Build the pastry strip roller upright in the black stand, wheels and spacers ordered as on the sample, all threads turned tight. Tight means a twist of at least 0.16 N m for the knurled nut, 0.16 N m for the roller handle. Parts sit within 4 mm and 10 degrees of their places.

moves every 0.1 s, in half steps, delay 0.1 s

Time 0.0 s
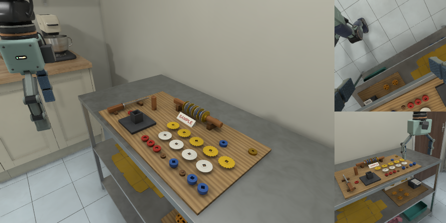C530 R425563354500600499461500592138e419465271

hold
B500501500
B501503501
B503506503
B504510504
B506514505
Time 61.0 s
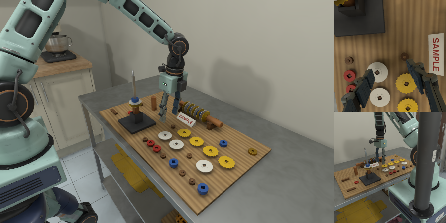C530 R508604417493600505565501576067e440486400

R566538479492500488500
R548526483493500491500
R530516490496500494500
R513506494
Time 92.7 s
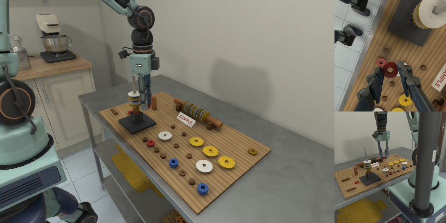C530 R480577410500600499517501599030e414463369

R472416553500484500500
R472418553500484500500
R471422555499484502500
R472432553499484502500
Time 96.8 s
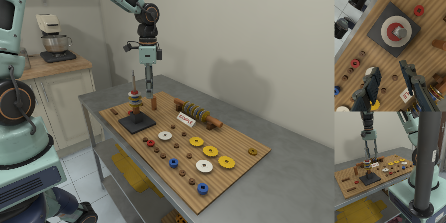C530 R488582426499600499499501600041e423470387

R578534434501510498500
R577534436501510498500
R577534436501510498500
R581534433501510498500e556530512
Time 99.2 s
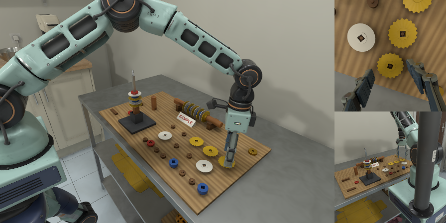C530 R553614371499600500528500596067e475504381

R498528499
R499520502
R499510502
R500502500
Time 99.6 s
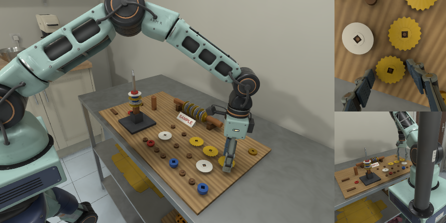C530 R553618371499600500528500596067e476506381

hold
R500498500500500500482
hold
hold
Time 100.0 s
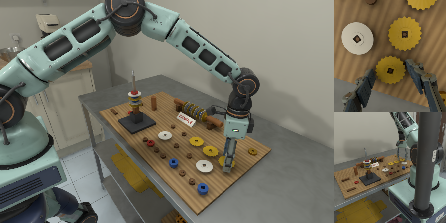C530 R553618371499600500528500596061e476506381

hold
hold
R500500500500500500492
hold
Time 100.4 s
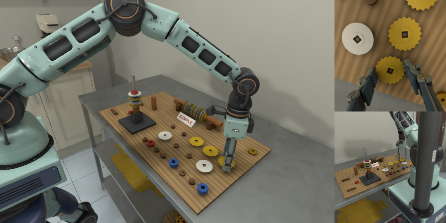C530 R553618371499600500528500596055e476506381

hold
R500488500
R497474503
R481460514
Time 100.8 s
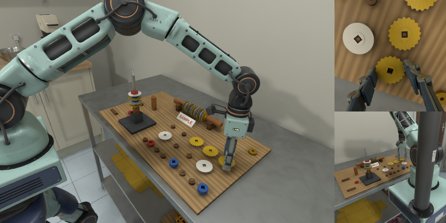C530 R552615371499600500528500596055e475505381

R463452528
R445446540
R433440549
R430440552499502502500e431444526
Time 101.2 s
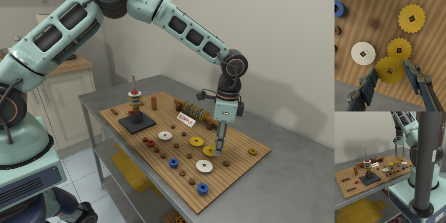C530 R541604380500600500528500596055e463492384

R429442553e429450521
R427442553e428450512
R428440551e429452504
R427438553e429454500
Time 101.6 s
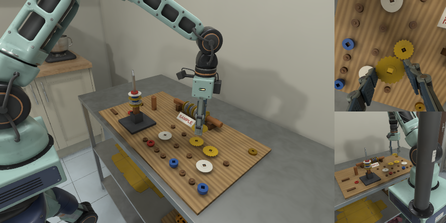C530 R526590391500600500529500596055e447481387

R428440555
R429442553
R430442552499502502500
R429442553
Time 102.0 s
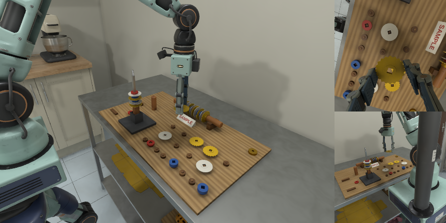C530 R510577403500600499529500596055e431472385

R427442553
R429440553
R428440555
R426440555
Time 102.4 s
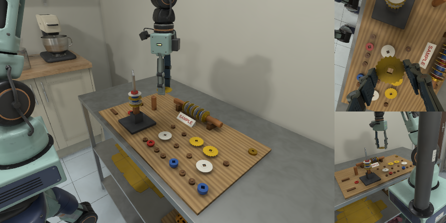C530 R494564415500600499530501595055e419466378

R426442555501502503500
R426448555
R426458556
R426478556
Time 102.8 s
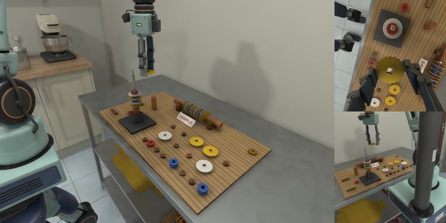C530 R478553427500600499531501595055e413463372

R432498552
R450508538
R472510521
R486506509
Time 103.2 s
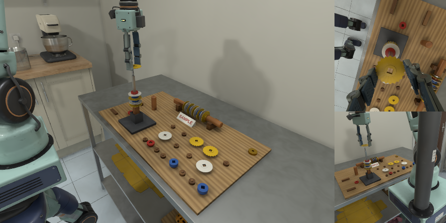C530 R467553436500600499531501595055e410463372

hold
hold
hold
R500508500500502500500
R500520500
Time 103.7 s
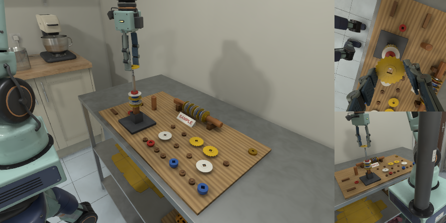C530 R466554436499600499531501595055e410463372

R502528501500502500500
R503532499
R501534498
R500534500
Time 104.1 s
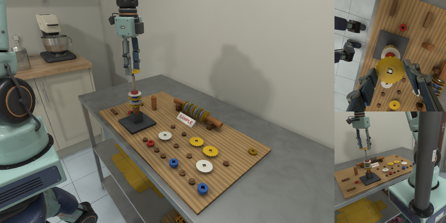C530 R466559436499600499532501595055e410463374

R500544500e496508520
R500556500
R497562501
R500558500
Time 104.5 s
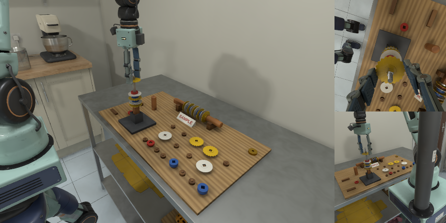C530 R466569436499600499532501595055e410465378

R500544500
R500528500
R500512500
R500502500500500500512
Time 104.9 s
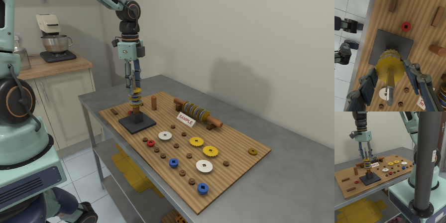C530 R466579436499600499532501595055e411467383

hold
hold
hold
hold
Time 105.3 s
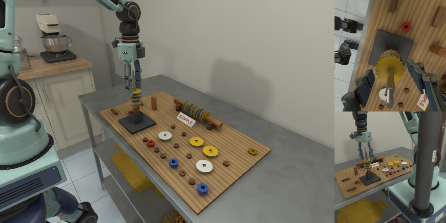C530 R466579436499600499532501595067e411467383

hold
R503490499
R508482497
R528482490
R548488483
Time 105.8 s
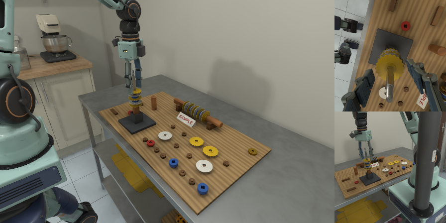C530 R467577436499600499532501595067e411466382

R561502473
R561514462500498500474
R542536448500496500500
R522556435500494500500
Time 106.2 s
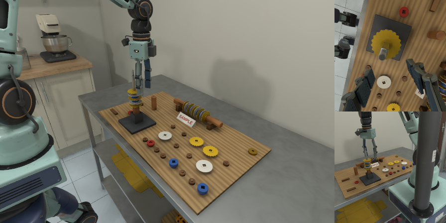C530 R479577430499600499531501595066e416468384

R510568431501492498500
R509572428501492498500
R510574426500492500500
R510574426500492500500
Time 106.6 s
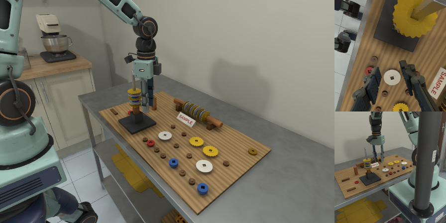C530 R482591415499600500526500596041e420468383

R508568432499494497500
R507560438499494497500
R505544455
R505526472500498500500
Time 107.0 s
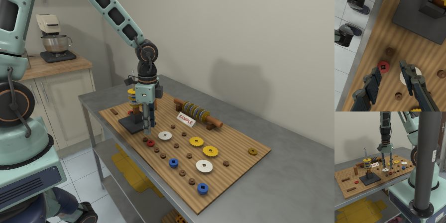C530 R484606400500600500521500598041e428470384

R503510488500498500500
R499504497
hold
hold
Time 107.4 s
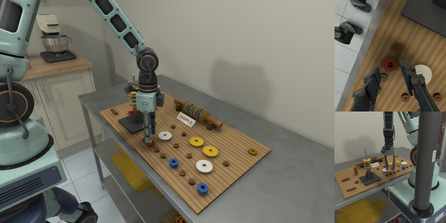C530 R485610396499600500520500598041e430471384

R500506500
R500514500
R500524500
R500528500500498500500
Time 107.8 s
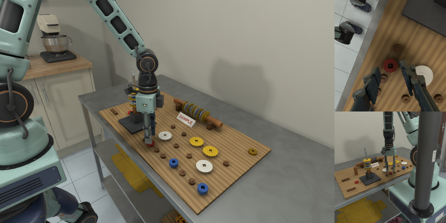C530 R485612396499600500520500598041e432473385

R500526500
R500520500
R500510500
hold
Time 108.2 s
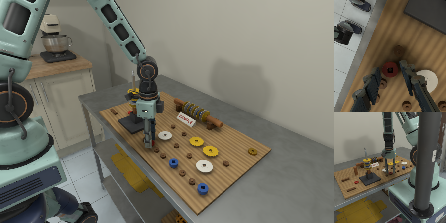C530 R485617396499600500519501598041e435475387

hold
R500500500500500500482
hold
hold
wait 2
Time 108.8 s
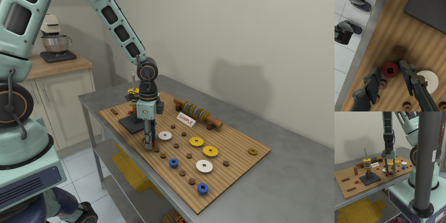C530 R485617396499600500519500598041e435475387

hold
hold
hold
hold
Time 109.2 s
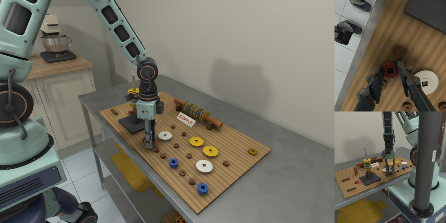C530 R485617396499600500519500598030e435475387

R500500500500500500490
hold
hold
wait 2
R500488500
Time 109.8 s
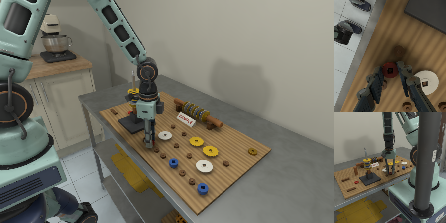C530 R485617396499600500519500598030e435475387

R499474502
R496454511500504500500
R492438520500508500500
R486424531500512500500e443474481
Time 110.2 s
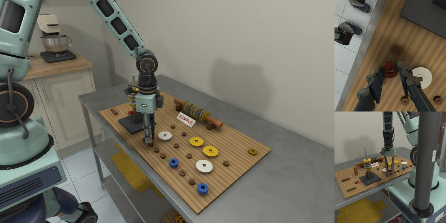C530 R484610398500600500521500598030e431472385

R480416539500516500500
R478412545499518502500
R481416542499518502500
R483414543499518502500
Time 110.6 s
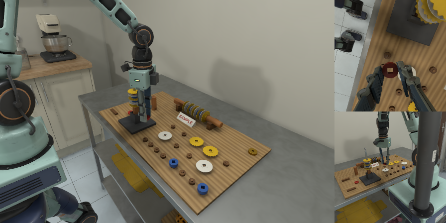C530 R479589408500600500534500594030e417465377

R481414542499518502500
R478412543500520500500
R478412543500520500500
R480412544500518500500
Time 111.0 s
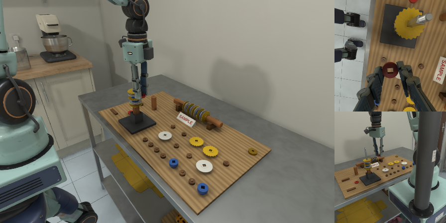C530 R475569417500600500548500588030e412462368

R480414544499518502500
R480424544499518502500
R479434548500516500500
R475464551500514500500
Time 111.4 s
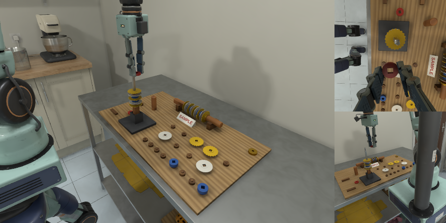C530 R471552427500600500559500581030e410462367

R477492553500514500500
R480508544500510500500
R486510529502506501500
R495506513
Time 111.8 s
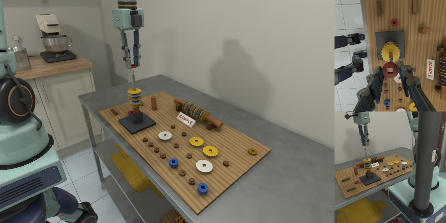C530 R466552436500600499565501576030e409463372

hold
hold
hold
R498510499500496500500
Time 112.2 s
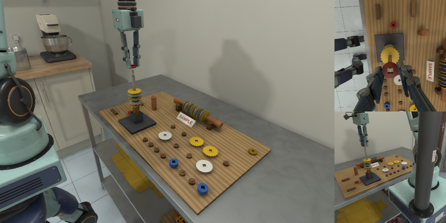C530 R466552436499600500565500576030e409463372

R498518499500492500500
R500526500
R500530500
R500534500
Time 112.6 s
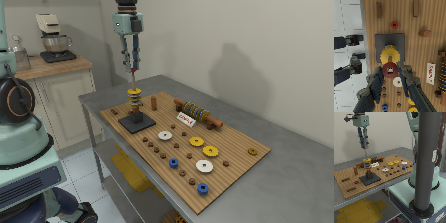C530 R466558436499600500563500578030e409463373

R500534500
R500542500
R500550500
R500556500e496508526
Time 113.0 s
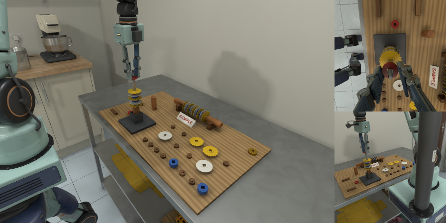C530 R466566436499600500562500578030e410464376

R500556500
R500542500
R500526500
R500512500
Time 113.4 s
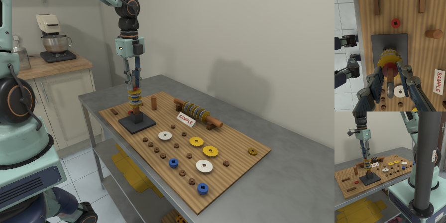C530 R466576436499600500563500578030e410466382

R500504500501500498511
hold
hold
hold
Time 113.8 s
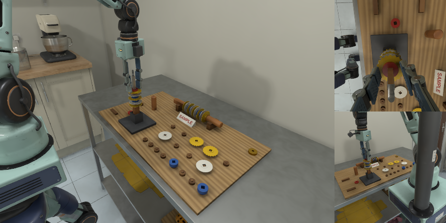C530 R466577436500600501563499578041e410466381

hold
hold
R501490498
R506482496
R519482484
